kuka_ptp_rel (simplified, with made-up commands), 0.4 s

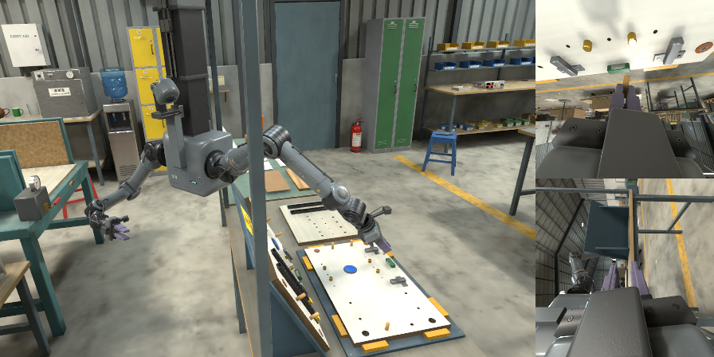R joints 7 44 -19 111 -56 34 109, 380 -85 44, 0 100 0, 20 0 -98, 24. L joints -20 128 -86 83 -13 18 28, -57 901 95, -44 45 -78, -84 -52 17, 8. Torso joints 290. Base. Camera 1062 1237 821, -73 -57 -37, -60 80 -4

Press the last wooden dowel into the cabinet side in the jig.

L: PTP_REL {A1 0.83, A2 -3.74, A3 1.81, A4 -9.92, A5 8.27, A6 -0.33, A7 -10.59}
L: GRIP(0.0)
